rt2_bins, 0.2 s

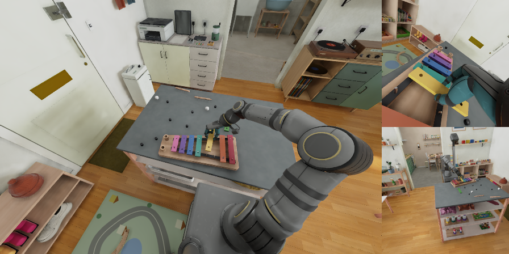R 406 163 96, -23 0 -97, 1 100 0, 13, tips 13 20 104, 13 55 105, 6 37 53. Base. Head 15 52. Camera 30 161 664, 58 17 -79, 26 -97 -1

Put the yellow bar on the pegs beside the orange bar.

0 118 116 123 129 127 143 255 128 128 128 128 128 128 128 128 128 128 128 128 128 128
